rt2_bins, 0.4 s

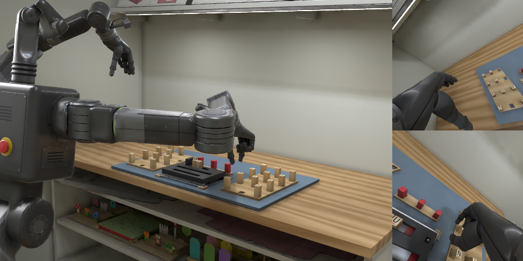R 522 -441 84, 2 -1 -100, 97 -23 2, 15, tips 15 25 124, 15 68 125, 7 43 74, -10 40 66, -22 39 60. L 514 17 345, 0 0 -100, -100 0 0, 96, tips 15 12 123, 21 -106 124, 4 -106 125, -13 -107 122, -28 -104 102. Base. Camera -835 -1013 466, 87 46 -19, 47 -88 2

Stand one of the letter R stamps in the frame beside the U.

0 135 66 123 130 132 132 213 128 128 128 128 128 128 128 128 128 128 128 128 128 128 128 128 128 128 128 128 128 0 128 128 128 128 128 128 128 128 128 128 128 128 128 128 128 128 128 128
